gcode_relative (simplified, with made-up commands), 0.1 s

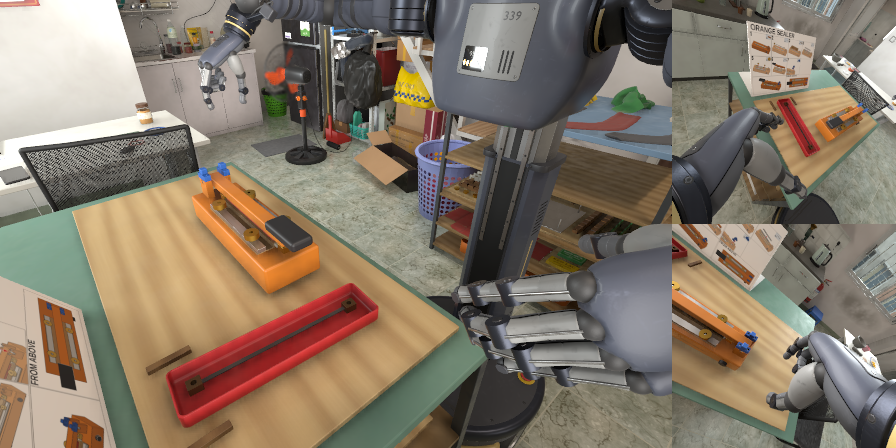R 441 -435 244, 0 0 -100, 100 -1 0, 40, tips 15 9 124, 15 84 125, 6 43 74, -10 40 66, -21 39 60. L 517 297 255, -36 -74 -57, -93 31 18, 96, tips 15 12 123, 21 -106 124, 4 -106 125, -13 -107 122, -28 -104 102. Base. Camera 766 371 441, -51 -67 -54, -78 63 -3

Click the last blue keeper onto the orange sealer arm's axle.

M2
